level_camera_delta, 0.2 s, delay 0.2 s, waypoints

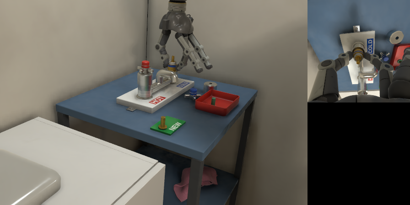R 79 279 1041, -1 100 0, 77 1 -64, 29, tips 0 -28 176, 30 124 157, 0 24 179, -30 124 157. Base. Camera 369, 2 38 92, 100 -4 0

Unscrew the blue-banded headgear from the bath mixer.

R501500500500494500486t500503499i500499500m500495498r500499501 B500500500
